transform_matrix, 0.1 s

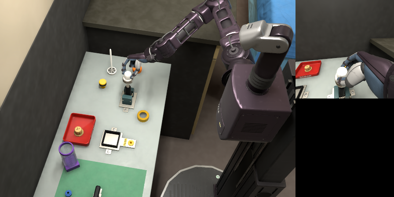R 449 -292 187, 36 49 -80, 81 -59 0, 25, tips 12 19 105, 20 56 106, 5 57 105, -9 36 47, -18 35 42. Base. Camera 370 616 1294, -1 -58 -81, -100 -5 4
matrix: 0.469 0.808 0.357 0.449 0.644 -0.589 0.488 -0.292 0.605 0.001 -0.797 0.187; gripper: 0.025; thumb: 0.012 0.019 0.105; index: 0.020 0.056 0.106; middle: 0.005 0.057 0.105; ring: -0.009 0.036 0.047; little: -0.018 0.035 0.042
base: 0.000 0.000 0.000

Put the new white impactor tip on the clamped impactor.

matrix: 0.470 0.808 0.355 0.449 0.644 -0.589 0.488 -0.292 0.603 -0.001 -0.797 0.186; gripper: 0.031; thumb: 0.012 0.015 0.105; index: 0.020 0.060 0.105; middle: 0.005 0.061 0.105
